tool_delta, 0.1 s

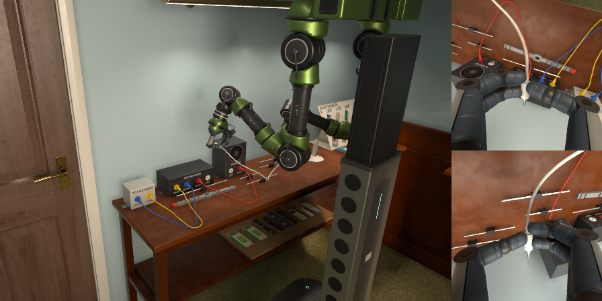R 286 637 1658, -34 93 9, -74 -21 -64, 1, tips 0 -8 125, 12 10 130, -12 12 131. L -15 533 1388, 5 95 31, -70 25 -67, 1, tips 0 8 126, 12 -9 130, -12 -12 131. Base. Camera 820, 1 37 93, 100 -2 0

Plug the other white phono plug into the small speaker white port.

R500500500500500500499t500520484i500481487m500479485 L500500500500500500499t500480483i500520486m500522485 B507551486
